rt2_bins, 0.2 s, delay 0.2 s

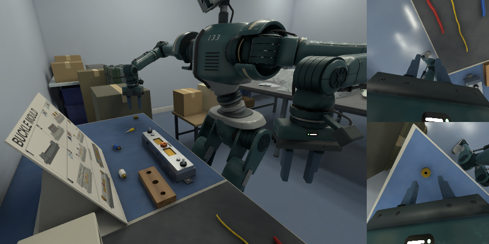R 301 -421 875, 0 0 -100, -77 64 0, 48. L 218 471 930, 0 0 -100, 76 -64 0, 35. Base. Camera 590 645 1188, -46 -81 -36, -86 50 -3

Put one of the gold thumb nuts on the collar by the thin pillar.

0 129 124 109 128 128 128 143 128 128 128 128 128 128 173 128 128 128
